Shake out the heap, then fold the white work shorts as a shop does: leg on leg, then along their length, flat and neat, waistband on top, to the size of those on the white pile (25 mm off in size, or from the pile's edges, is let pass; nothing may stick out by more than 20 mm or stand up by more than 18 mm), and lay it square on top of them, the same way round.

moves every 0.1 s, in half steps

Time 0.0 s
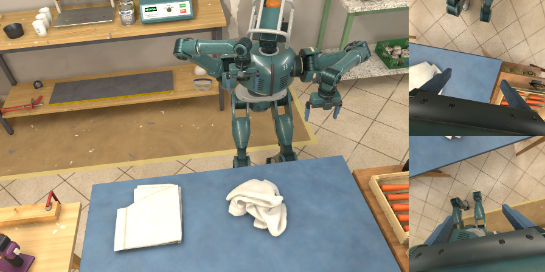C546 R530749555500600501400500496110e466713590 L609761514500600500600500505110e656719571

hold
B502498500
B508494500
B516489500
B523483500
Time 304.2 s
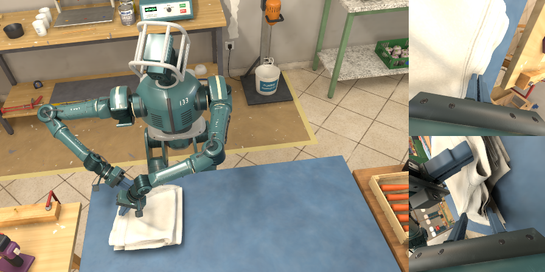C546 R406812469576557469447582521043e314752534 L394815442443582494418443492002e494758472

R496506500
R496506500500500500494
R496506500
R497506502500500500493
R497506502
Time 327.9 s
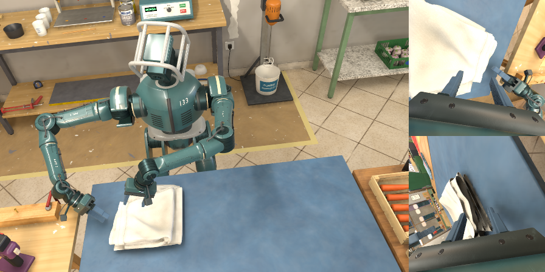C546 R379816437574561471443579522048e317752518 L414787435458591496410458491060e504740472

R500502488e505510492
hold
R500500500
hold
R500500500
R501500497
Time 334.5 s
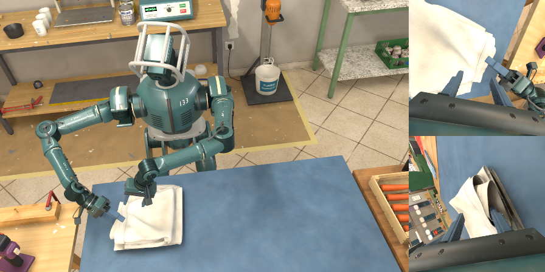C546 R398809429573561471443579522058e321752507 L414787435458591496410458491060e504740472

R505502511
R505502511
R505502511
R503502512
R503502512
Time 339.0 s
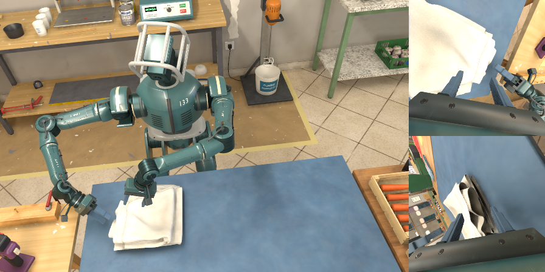C546 R382812433573562470443579524061e317753517 L414787435458591496410458491060e504740472

hold
hold
R498498497500500500497
R494496494500500500491
R492496488
R490496485500500500493
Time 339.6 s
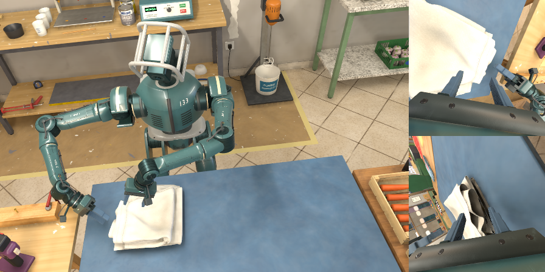C546 R381811433573562470443579524052e317753516 L414787435458591496410458491060e504740472

R492496484
R494496480499500498493
R497498481
R497498481500500500493
R499498479
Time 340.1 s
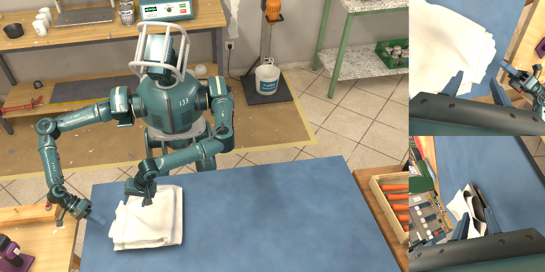C546 R380811427573561470444579523031e319753512 L414787435458591496410458491060e504740472

R501500480498500501496
R508504483
R517506482
R520508483
R522508486
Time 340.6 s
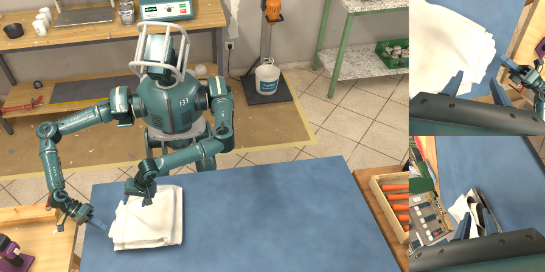C546 R382811422573561470443579523027e321754507 L414787435458591496410458491060e504740472

R520508490
R518510491500500500497
R515510493
R513508494
R511508495e506494487
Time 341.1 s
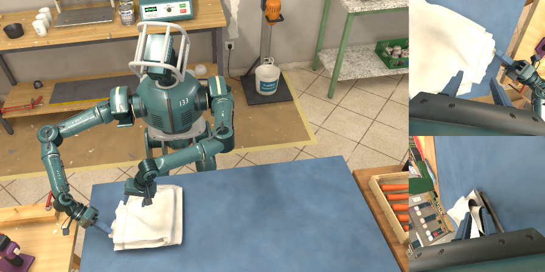C546 R387814420573561470443579523024e323756504 L414787435458591496410458491060e504740472

R509508496e505496490
R506504498500500500500
R504504502500500500493
R500502500
R496504500500500500490
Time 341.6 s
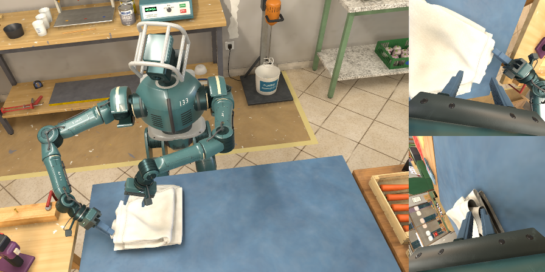C546 R389815419573561470443579523017e323755502 L414787435458591496410458491060e504740472

R494504502500500500491
R495504503500500500494
R497504502
R497504502500500500495
R497504502
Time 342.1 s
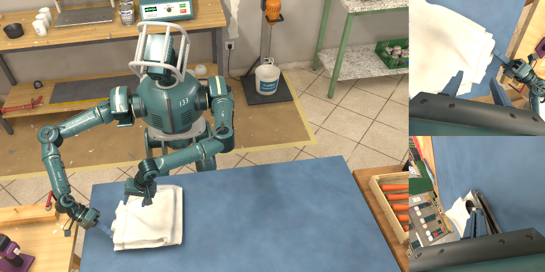C546 R388817420573561470443579523002e323756503 L414787435458591496410458491060e504740472

R498502501
hold
hold
R501500497
R500500493
R500500488
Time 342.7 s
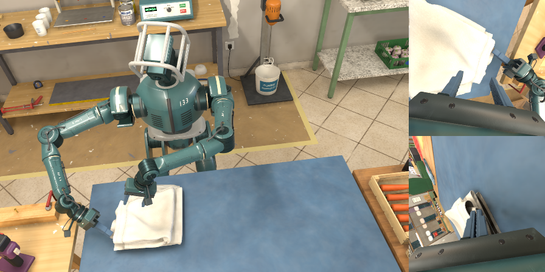C546 R387817420573561470443579523002e323756502 L414787435458591496410458491060e504740472

R499500487
R500502486502500499500
R500502486
R500500486
R500500486
